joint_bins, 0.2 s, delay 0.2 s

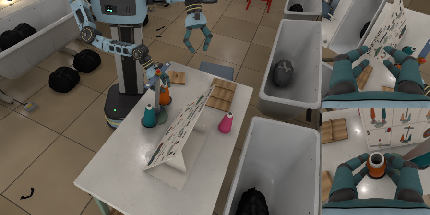R joints 51 -17 -70 60 28 -51 109, 499 272 139, 42 57 -71, 80 -59 0, 29, tips 19 -22 131, 19 23 131, -19 28 131, -19 -25 131. L joints 119 67 -95 96 76 -83 117, 578 401 439, 58 19 -79, 6 -98 -19, 34, tips 19 25 131, 19 -25 131, -19 -25 131, -19 25 131. Torso joints 677. Base. Camera 1357 250 942, -67 1 -74, -2 100 3

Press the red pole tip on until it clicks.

129 127 128 126 129 129 127 30 128 128 128 128 126 127 128 127 128 128 129 127 128 128 128 128 128 128 128 77 128 128 128 128 128 128 128 128 128 128 128 128 128 128 128 128
